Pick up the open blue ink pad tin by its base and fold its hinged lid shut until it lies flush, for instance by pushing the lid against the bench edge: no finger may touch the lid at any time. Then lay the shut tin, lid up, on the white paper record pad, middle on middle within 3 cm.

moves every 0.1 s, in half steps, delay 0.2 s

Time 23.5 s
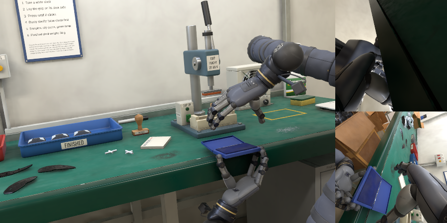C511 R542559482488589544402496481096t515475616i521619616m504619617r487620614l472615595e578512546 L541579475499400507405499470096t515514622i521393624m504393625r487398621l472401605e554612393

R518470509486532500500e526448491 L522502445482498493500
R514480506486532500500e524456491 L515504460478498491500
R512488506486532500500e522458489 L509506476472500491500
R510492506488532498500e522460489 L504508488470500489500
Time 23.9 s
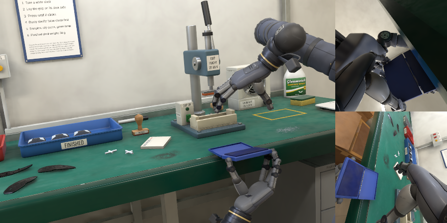C511 R547550483498593536400495506096t515475616i521619616m504619617r487620614l472615595e584500545 L546579463494402518405500469096t515514622i521393624m504393625r487398621l472401605e560612374

R510490506486532498500e526460489 L502506494470500489500t498496500i501508502
R512490506486532500500e528462489 L502502496470500489500
R514490506486532500500e528466491 L500500498470500489500
R514492506486534500500e520478495 L500498500470500489500
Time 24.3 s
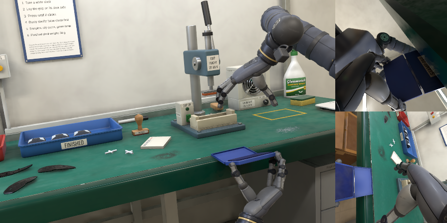C511 R549548484506597525405499530096t515475616i521619616m504619617r487620614l472615595e590491543 L547580460486409539405501468096t515514621i521393624m504392625r487398621l472401605e562608361

R512492506486534500500e512490500 L500498502468500489500
R512490508486532500500e510494502 L500498502468500489500
R512490506486532500500 L498498504470500489500
R514492506488532498500 L498498506470500489500t500495501i499506502
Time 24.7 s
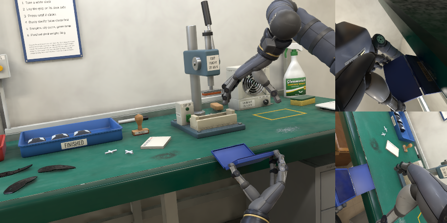C511 R552546485511599512415503553096t515475616i521619616m504619617r487620614l472615595e594486542 L546580461479422559405501468096t514515621i522394624m504393625r487398621l472401605e561603350

R514492506488532498500 L496500508468500489500
R512492506486532500500 L496500510468502489500
R512490508486532500500 L496500512470502489500
R514492508486532500500 L496500514470500489500
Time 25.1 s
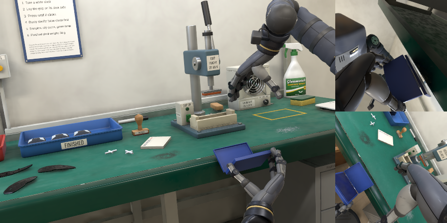C511 R555544486514599499431510571096t515475616i521619616m504619617r487620614l472615595e596485543 L546581463473440575406502467096t515515621i521394624m504393625r487398621l472401605e558596343

R514492506486532500500 L496500514468500489500
R514492506488530500500 L495500516468500487500
R512492506488528498500 L493502518470500489500
R510494504490522498500 L493502520470500489500
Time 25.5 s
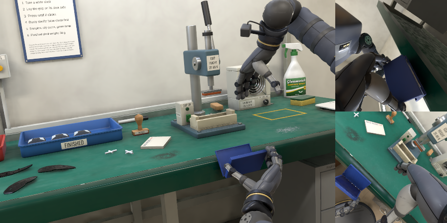C511 R558542487512598485450519585096t515475616i521619616m504619617r487620614l472615595e599485545 L544582466469461587406503467096t515515621i521393624m504393625r487398621l472401605e553588339

R506498502494514500500e512496502 L491504522468500489500
R504500502498506500500 L493504522470500489500
R502500500498502500500 L493502522472500489500
R500498500 L491502520478502491500
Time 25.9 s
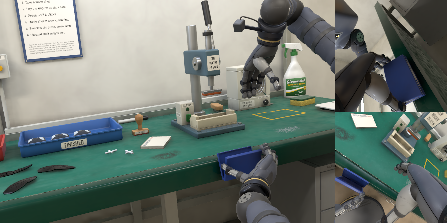C511 R560541488509597476465525590096t515475616i521619616m504619617r487620614l472615595e602485547 L543584471466485593406503466096t515515621i521393624m504393625r487398621l472401605e543580339

R500500500500500500500 L491502518486502496500
R500500500 L496502514492500498500
L496500510
L498500510
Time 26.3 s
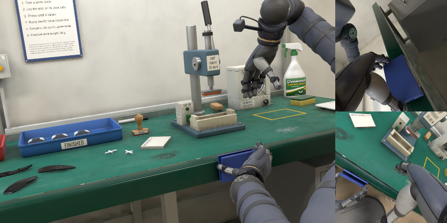C511 R560541488509597475466526590096t515475616i521619616m504619617r487620614l472615595e602485547 L541585475466502594406504466096t515515621i521393624m504393625r487398621l472401605e534573343

L498500510
L498498508
L498498508
hold
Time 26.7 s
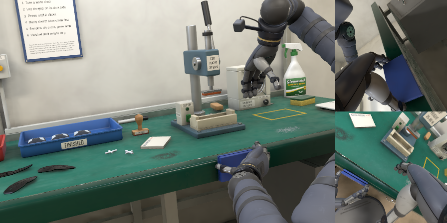C511 R560541488509597476466526590096t515475616i521619616m504619617r487620614l472615595e602485547 L540585477466503594406504466096t515515621i521393624m504393625r487398621l472401605e532572345

hold
Lt498495501i500508503m501502500
hold
hold
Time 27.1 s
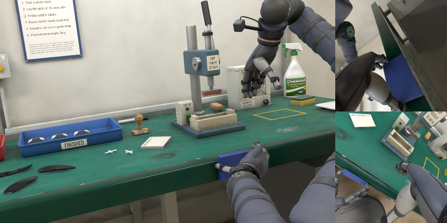C511 R560541488509597476466526590096t515475616i521619616m504619617r487620614l472615595e602485547 L540585478466503594406504466096t515515621i521393623m504393625r487398621l472401605e531572346

Rt500501501i500498502m501500501r500499500
Rt500505503i501495504m501497503r500481505l500495504
Rt501509506i502490507m502492506r500442495l501468512
Rt502510506i502490506m502489506r502428469l506434497
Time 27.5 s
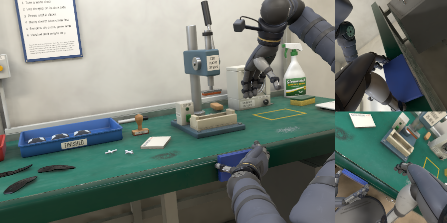C511 R560541488509597476466526590096t515475616i521618617m504619618r487618614l472614595e602485547 L540585478466503594406504466096t515515621i522393624m505393625r487398621l472401605e531572346

Rt503508504i502492504m502491505r503447453l507434466
Rt500505502r502479464l504462455
Rm500498501r501496484l502491469
hold
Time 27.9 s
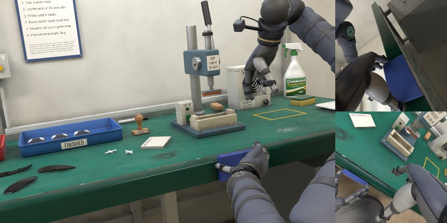C511 R560541488509597476466526590096t517486622i524607624m506608625r489541579l478541580e602485547 L540585478466503594406504466096t515515621i522393624m505393625r487398621l472401605e531572346

Rt499504501i500497501m500496500r500500494l501501496
Rt499505501i500495501m500495500 L502500498t500495502i499508503m499502501
R498502500m500494500 L504498490
R494504498t500504501m500499500 L509492478504500502500
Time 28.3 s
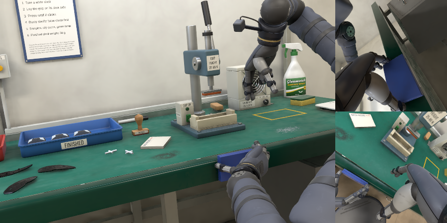C511 R560541488509597476466526590096t515490624i524604625m506605625r490540568l479539560e602485547 L540585478466503594406504466096t515515621i522393624m505393625r487398621l472401605e531572346

R492506494t500507502i500498501m500498501r500501498l500500499 L513486470510500504500
R492508492t500503500i500499500m500498500r500501500l500499500 L515480470520498507500
R490510492498500498500t500504500i500497500m500497500r500500498l500500499 L515474474528500509500
R486512492t500502500i500498500m500498500r500500497l500500498 L513474480532500511500
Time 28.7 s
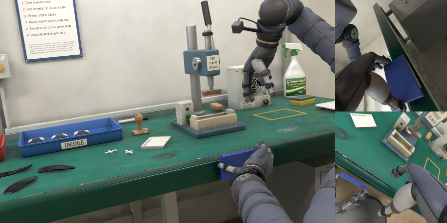C511 R559542487509597476466526590090t515496625i524601626m506601626r490540565l479539559e601485546 L542583473466498594406503466096t515516621i521394624m504393625r487398621l472401605e535572342

R484514491498500498500t500498500r500500501l500500501 L510476488532500513500
R484514489 L506482494534500513500
R486514490498500500500r500500502 L504488498534500513500
R486514492 L504492502534500511500
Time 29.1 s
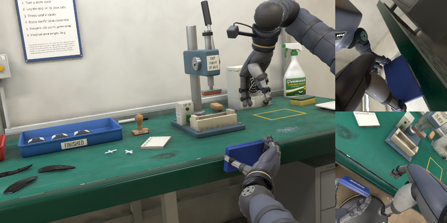C511 R556545485511596474466528590087t515497625i524598626m506598625r490540565l479539559e598486545 L545576469467474591406503467096t515516621i521394624m504393625r487398621l472401605e546581338

R484514491498500500500 L504492504534498511500
R484512489498500498500 L504492504532498511500
R484512489498500498500 L504492504532500513500
R484514489498500500500 L504490504532500513500
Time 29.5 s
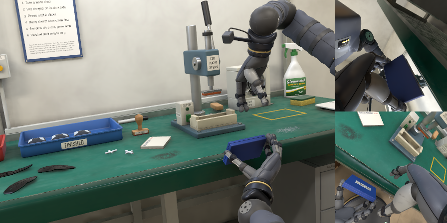C511 R553548483511596473466529590088t515495625i524598626m506598625r490540566l478539560e594487543 L546574469470449581406503467096t516516621i521394624m504393625r487398621l472401605e554593343

R484514491498500500500 L504490504534500513500e513534540
R486514492498500500500 L506492504534500511500
R486514490498500500500 L504492506532500511500t498493501m501501500
R486512490498500498500 L504490506532500513500
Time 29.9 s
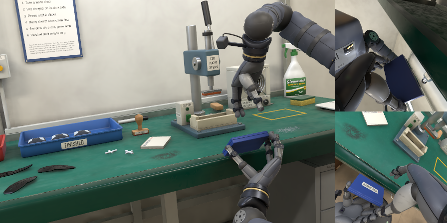C511 R549551480512595472466531589088t515495625i524598626m506598625r490540566l478539560e590489542 L547571469476428565405502468096t515516621i521394624m504393625r487398621l472401605e558601351

R486510492 L504488506532500513500
R490510494 L504488504532500511500
R492508494498500500500 L502490504530500511500
R494504496 L502492504522500509500
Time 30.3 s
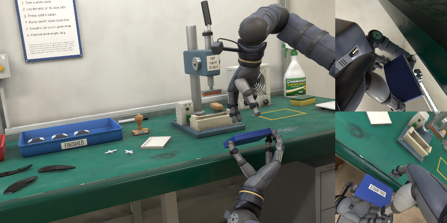C511 R546554478513595471467532589088t515495625i524598626m506598625r490540566l478539560e587490540 L548568469484413546405501468096t515515621i521393624m505392625r487398621l472401605e560608361

R496502498 L502494504514500504500
L502496502508500502500t500495501m500502500
hold
hold
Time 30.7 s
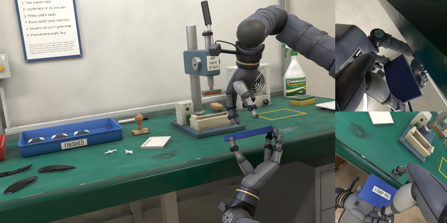C511 R545555477513595470467533589088t515495625i524598626m506598625r490540566l478539560e586491539 L549567469489406533405501468096t514515621i521393624m505392625r487398621l472401605e560611370

R502516496500498500500
R504532490500496502500e492504496
R504542486
R505544484500498500500
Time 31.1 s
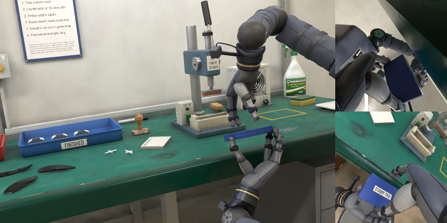C511 R546557477513595470466533588088t515495625i524598626m506598625r490540566l478539560e585492539 L549566469489406532405500468096t515515621i521393624m505393625r487398621l472401605e560611371

R504536488
R504524492
R502512496
R500504498
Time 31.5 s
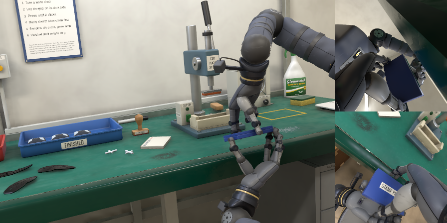C511 R546565474514595470465533588088t515495625i524598626m506598625r490540566l478539560e582494537 L548567469489406532405500468096t515515621i521393624m505393625r487398621l472401605e560611370

Lt501494501i499508503m499502500
Rt500503500i500497500m500496500
Rt500510500i500490500m500488500
Rt500510500i500490500
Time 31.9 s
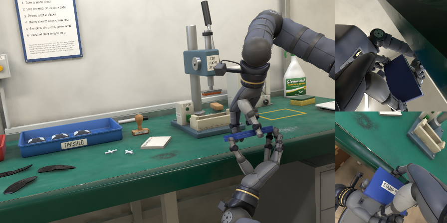C511 R547566474513595470465533588088t515495625i524598626m506598626r490540566l478539560e581495537 L549567469489406532405500468096t516514621i521393624m504393625r487398621l472401605e560611370

Rt500509500i500490500m500490500
Rt500497500i500497500m500499500 Lt498496501i500510503
Rt500501500i500502500m500499500
Rt500504500i500502500r500500498l501500498
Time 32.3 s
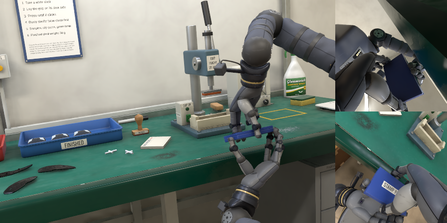C511 R547566474513595470465533588069t515503625i524587626m506587626r490540566l478539560e581495537 L549567469489406532405500468096t516514621i521393624m504392625r487398621l472401605e560611370

Rt500504500i500501500m500498500r500500497l501500497
Ri500499500r500500497
Rm500497499r500500497l500500498
Rr500501498l500501498 Lt498494501m501502500
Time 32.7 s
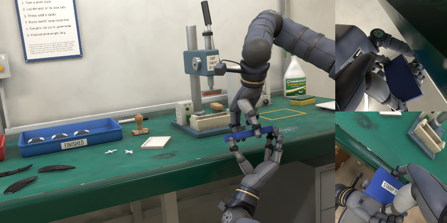C511 R547566474513595470465533588070t515503625i524589626m506588626r490540564l479539558e581495537 L549567469489406532405500468096t516515621i521394624m504393625r487398621l472401605e560611370

Rr500501498 Lt498496501i500506502m501501500
Lt500499500i500502501m500501500l500499500
Rt500503500 Lt500501500i500499500m499499500r500499500
Lt500502499i500498499m499498499r500497500l500498499
Lt500503498i500494497m500496498r500496500l500497499
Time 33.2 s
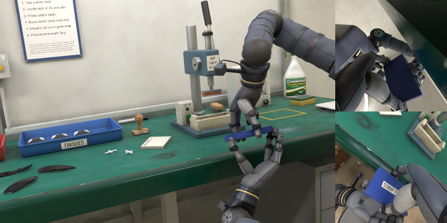C511 R547566474513595470465533588070t515503625i524588626m506587625r490541561l479540555e581495537 L549566469489406532405500468096t515515621i521393624m504392624r487398621l472400605e560611371

Lt500504498i500495497m500495497r500495500l500497498
Lt499507496i500488492m500492495r500489495l500489492
Lt500505498i500490494l500488492
Lt500502498i500492494r500491495
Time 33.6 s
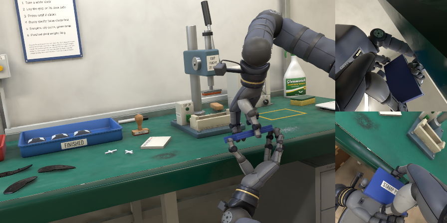C511 R547566474513595470465533588070t515503625i524588626m506587625r490541561l479540555e581495537 L549566469489406532405500468096t515519619i521391623m504388622r487394621l473399604e560611371

Lt500500499i500499499m500498499r500495497
Lt500500499r500497498l499496497
R500494502
R498486506
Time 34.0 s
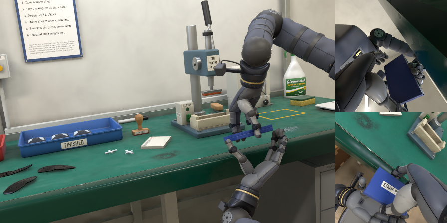C511 R547566474513595470465533588070t515503625i524588626m506587625r490541561l479540555e581495537 L549566469489406532405500468096t515523617i521381616m504382618r487383616l472387596e560611370

R492478512500500502500 L500500500
R483474519502500502500 Lt500505498i500496497m500496497r500496497l500496496
R469476533506500502500 L498502496t500513490i500488490m500490491r500488490l498491490
R453482544508500502500 L494504492m500490491l498492491
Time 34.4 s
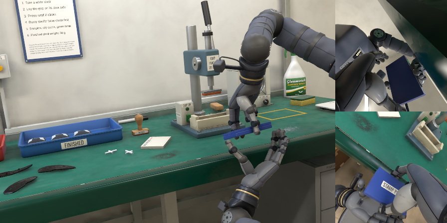C511 R546564475513595470465532588070t515503625i524588626m506587625r490541561l479540555e583494538 L549566469489406532405500468096t515524616i521382617m504382618r487382615l472385594e560611370

R436494554512500504500e502502502 L488508488m500492493
R426502562514500506500e496504498 L485510481
R422506563516500507500 L481512475l499497496
R420506565516500507500 L481514473
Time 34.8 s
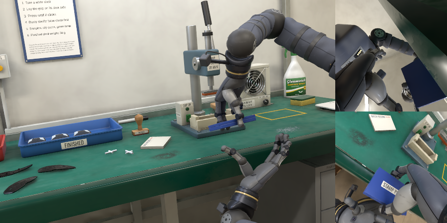C511 R536560484511596476464527589070t515503625i524588626m506587625r490541561l479540555e584494539 L547567468489406532405500468096t516536607i521371608m504371609r487370605l471379588e560611369

R418508567516500507500 L481514475l499497496
R420508567516500507500 L483510477l499497496
R420508565516500507500 L488508486
R420508563516500507500 L494506492
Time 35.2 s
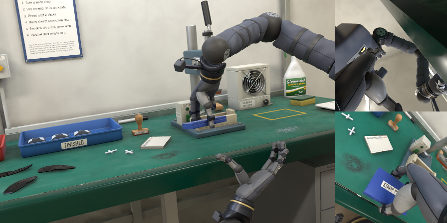C511 R518561499507599487463515592070t515503625i524588626m506587625r490541561l479540555e581497538 L543570462489406532405500468096t516536606i521370607m504369608r487370605l470378587e560610366

R422510563516500507500 L496502496
R426514560512498506500
R432518556508498504500
R436520550506500504500
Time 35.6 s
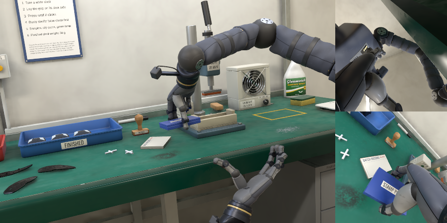C511 R501563514504600498463503593070t515503625i524588626m506587625r490541561l479540555e575502535 L541572460489406532405500468096t516536606i521370607m504369608r487370605l470377586e560609365

R447522542
R457520535
R469516525
R481510515
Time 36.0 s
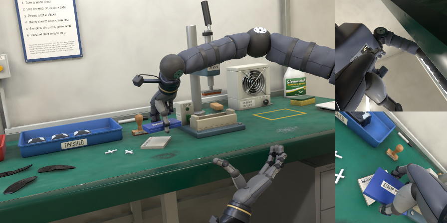C511 R487568525502600502462499593070t515503625i524588626m506587625r490541561l479540555e570509532 L541572460489406532405500468096t516536606i521370607m504369608r487370605l470377586e560609365

R492504506
hold
hold
R500510498
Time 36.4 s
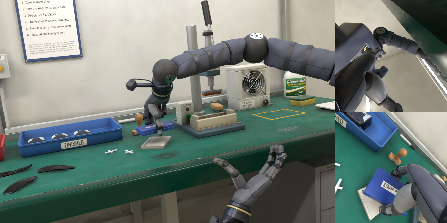C511 R482570529501600502462498593070t515503625i524588626m506587625r490541561l479540555e568512530 L541572460489406532405500468096t516536606i521370607m504369608r487370605l470377586e560609365

R500520498
R502528498
R500526500
R500522500
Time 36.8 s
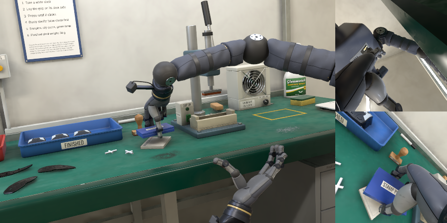C511 R482572528501600502462498593070t515503625i524588626m506587625r490541561l479540555e568513530 L541572460489406532405500468096t516536606i521370607m504369608r487370605l470377586e560609365

R500516500t499502500i500499500m500498500
Rt500501500m500499500
Rt500499500i500501500m500501500
Rt500498500i500503500m500502500
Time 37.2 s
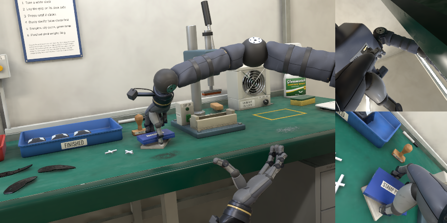C511 R482577528501600502462498593070t515503624i524588626m506587625r490541561l479540555e567515531 L541571460489406532405500468096t516536606i521370607m504369608r487370605l470377586e560609365

Rt500496500i500504500m500504500
Rt500495500i500505500m500505500
Rt500491500i500506500m500509500r500500502l500500502
Rt500491500i500505500l500499502
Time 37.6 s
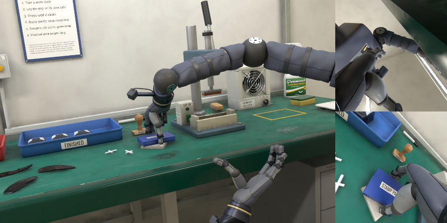C511 R482577529501600502462499593074t515502624i524591626m506589625r490541561l479540555e567515531 L541572460489406532405500468096t516536606i521370607m504369608r487370605l470377586e560609365

R502504498t500493499i500504500r500500502l500499503
Rm500503500r500500502l500500502
Rt500501500r500499503l500500502
Rt500503501i500499500m500499500 L500500500
